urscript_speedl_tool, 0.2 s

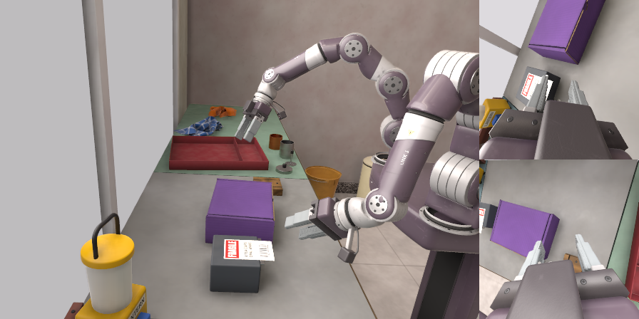R 35 357 1162, -42 83 -38, -42 20 89, 60. L 164 445 736, -64 58 50, 74 65 19, 41. Base. Camera 566, 2 36 93, 100 -6 0

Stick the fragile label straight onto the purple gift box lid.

speedl(in_tool([0.000, 0.000, 0.000, 0.00, 0.00, 0.00]), a=5) # right
rq_move(92) # right
speedl(in_tool([-0.113, -0.045, -0.036, 0.63, -0.13, 0.77]), a=5) # left
rq_move(119) # left
set_base([0.000, 0.000, 0.00])
